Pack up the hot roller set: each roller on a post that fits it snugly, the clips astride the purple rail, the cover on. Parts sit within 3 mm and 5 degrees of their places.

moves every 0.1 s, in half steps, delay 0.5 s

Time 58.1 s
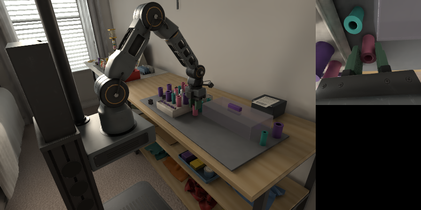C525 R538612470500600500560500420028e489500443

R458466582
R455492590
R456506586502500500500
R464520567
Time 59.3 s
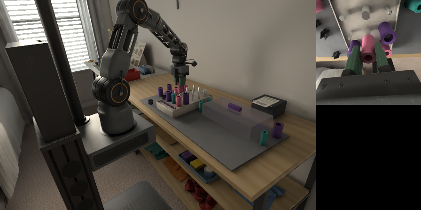C525 R522591500500600500560500420028e473494448

R500512500500500502500
R500518500
R502520500
R500530498
R500538498
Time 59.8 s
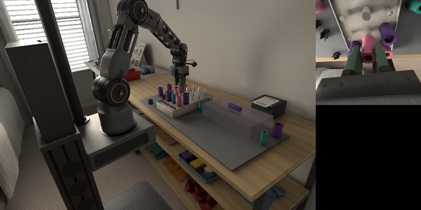C525 R522591500500600500560500420028e473494449

R500544500
R500540500
R500530500
R500516500
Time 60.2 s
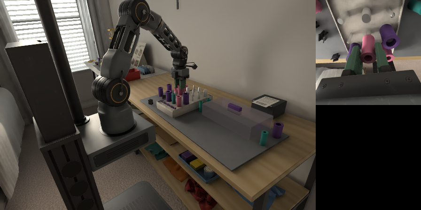C525 R522595500499600500560501420028e475496450

R500506500
hold
hold
R500504500500500500510
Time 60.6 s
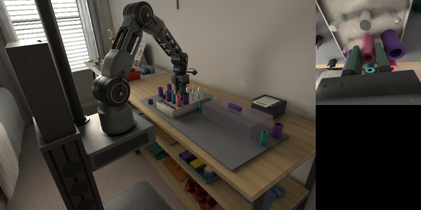C525 R522604500499600500560501420028e478498453

R500504500500500500506
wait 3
R500498500
R500484500
R500460500
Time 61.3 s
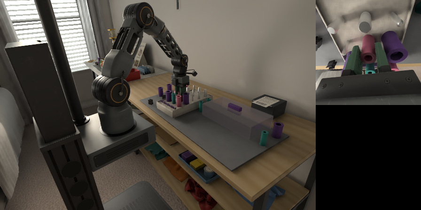C525 R522605500500600501560501420028e479499454

R504434498
R511414493500502500500
R528432480500506500494
R550478462500510500500
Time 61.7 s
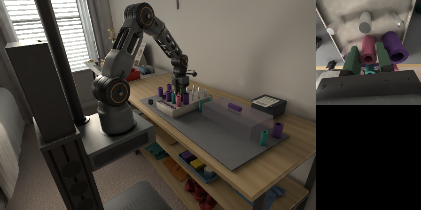C525 R522606500499600500560501420034e479499454

R568522451498512500500
R574542446498514500500
R570548447500514500500
R566550449500512500500
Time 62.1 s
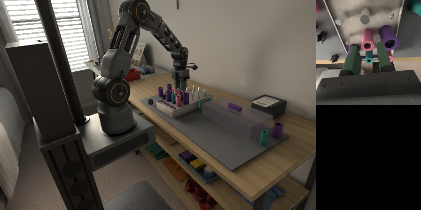C525 R523593499500600501560501420034e475495449

R555550459500510498500
R539548471500508498500
R522536483
R509522493
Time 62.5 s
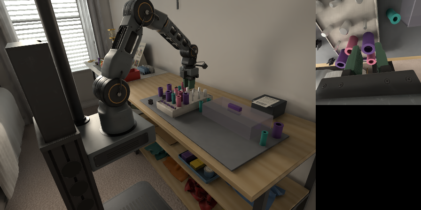C525 R535594490500600500553500415028e480497447

R502510498
R500504500
hold
hold
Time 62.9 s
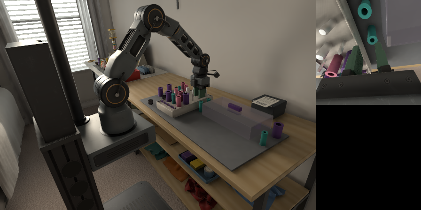C525 R547604481500600500547500412028e490503446

hold
R500506498498502500500
R500516498
R500532500
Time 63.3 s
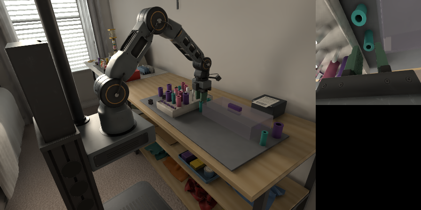C525 R548607481500600500546500411028e492504447

R500542500500500500490
R500532500
R500514498
R500502500
hold
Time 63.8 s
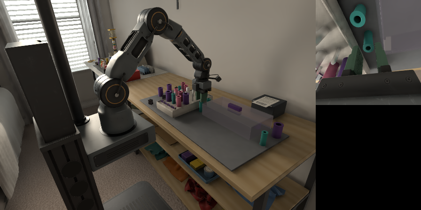C525 R548609480500600500545500411028e492505447

hold
hold
R500502500500500500494
hold
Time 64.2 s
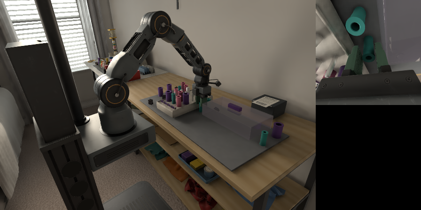C525 R548615480500600499545500411026e495508449

hold
R496478502
R493452509
R487428522
R482420534
R475418543
R472424548
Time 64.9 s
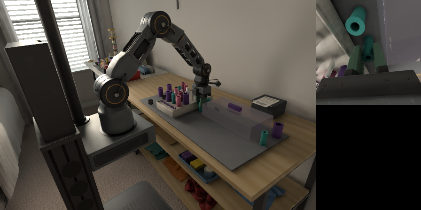C525 R548615480500600499545500411022e495508449

R472442548502500500500
R475464543
R483492528
R494512513
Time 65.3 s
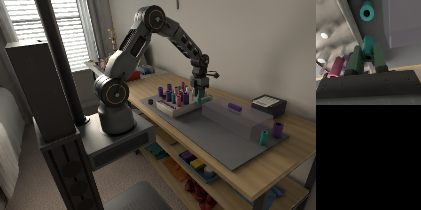C525 R546602485500600500545499411022e488502447

R499514504
hold
hold
hold
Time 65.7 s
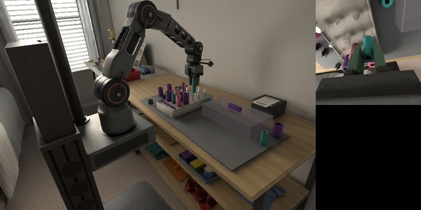C525 R540590494500600500545500411022e482498448

R502506500
R502512500
R502516500498498502500
R502520500
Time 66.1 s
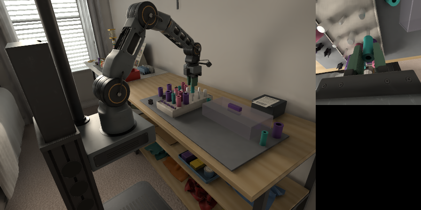C525 R539591496500600500545500411022e482499449

R500530500500500500500
R500540500
R500542500
R500542500
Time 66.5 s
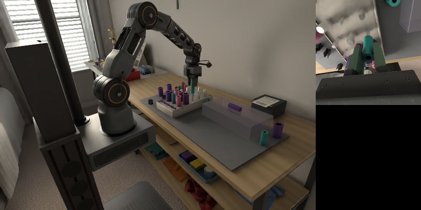C525 R539592496500600500545500411022e483499450

R500530500
R500516500
R500506500
hold
